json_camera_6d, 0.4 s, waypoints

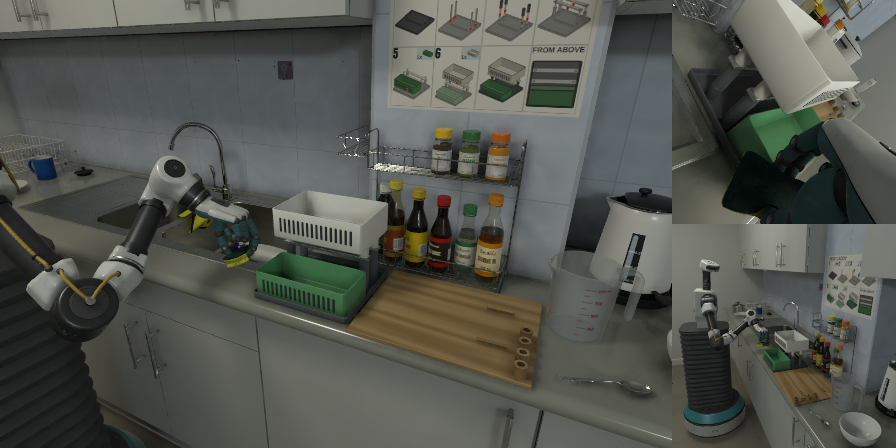R -216 61 966, 19 95 25, 98 -19 -2, 29, tips 15 20 125, 24 64 126, 7 65 126, -10 41 65, -21 39 58. Base. Camera 1376, -1 -92 -38
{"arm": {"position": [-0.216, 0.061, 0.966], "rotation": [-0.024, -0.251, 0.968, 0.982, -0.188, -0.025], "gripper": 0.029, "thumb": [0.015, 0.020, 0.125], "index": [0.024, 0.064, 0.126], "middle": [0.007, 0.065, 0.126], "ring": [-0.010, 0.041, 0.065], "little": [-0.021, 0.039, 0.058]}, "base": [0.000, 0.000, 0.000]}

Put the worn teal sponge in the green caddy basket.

{"arm": {"position": [-0.119, 0.066, 0.941], "rotation": [0.329, -0.353, 0.876, 0.932, -0.031, -0.362], "gripper": 0.014, "thumb": [0.016, 0.026, 0.124], "index": [0.023, 0.060, 0.125], "middle": [0.006, 0.062, 0.125], "ring": [-0.010, 0.041, 0.064], "little": [-0.021, 0.039, 0.059]}, "base": [0.000, 0.000, 0.000]}
